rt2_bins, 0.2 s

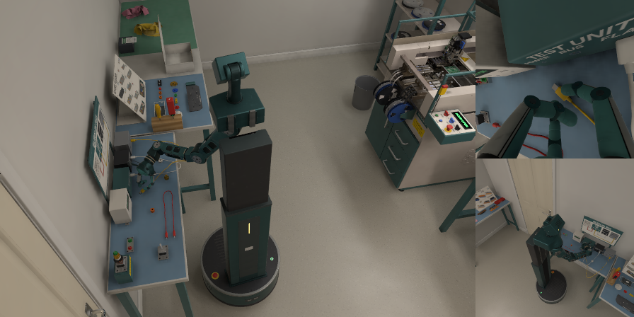R 245 491 898, -34 44 -83, 51 -66 -55, 27, tips 0 24 112, 18 10 148, -18 10 148. Base. Camera -1150 335 2606, 63 -18 -75, -29 -96 -1

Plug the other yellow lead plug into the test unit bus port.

0 126 128 124 130 130 123 209 128 108 138 129 128 125 127 128 125 128 128 128
